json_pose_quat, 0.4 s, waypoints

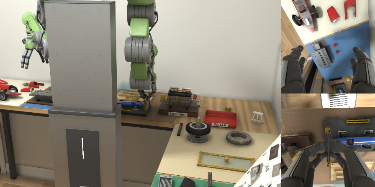R 368 -180 83, 0 2 -100, 8 100 2, 0, tips 18 -6 146, 18 7 146, -18 8 146, -18 -6 146. L 481 507 208, 0 0 -100, 90 -44 0, 126, tips 18 74 147, 18 -74 147, -18 -74 147, -18 74 147. Base. Camera -1383 -445 733, 93 16 -34, 17 -99 0
{"right": {"position": [0.368, -0.180, 0.083], "rotation": [0.000, 0.039, 0.999, 0.009], "gripper": 0.000, "thumb": [0.018, -0.006, 0.146], "index": [0.018, 0.007, 0.146], "middle": [-0.018, 0.008, 0.146], "ring": [-0.018, -0.006, 0.146]}, "left": {"position": [0.481, 0.507, 0.208], "rotation": [0.002, 0.849, 0.529, -0.001], "gripper": 0.126, "thumb": [0.018, 0.074, 0.147], "index": [0.018, -0.074, 0.147], "middle": [-0.018, -0.074, 0.147], "ring": [-0.018, 0.074, 0.147]}, "base": [0.000, 0.000, 0.000]}

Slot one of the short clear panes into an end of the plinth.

{"right": {"rotation": [0.001, 0.039, 0.999, 0.009], "gripper": 0.012, "thumb": [0.018, -0.015, 0.146], "index": [0.018, 0.016, 0.146], "middle": [-0.018, 0.016, 0.147], "ring": [-0.018, -0.017, 0.146]}}
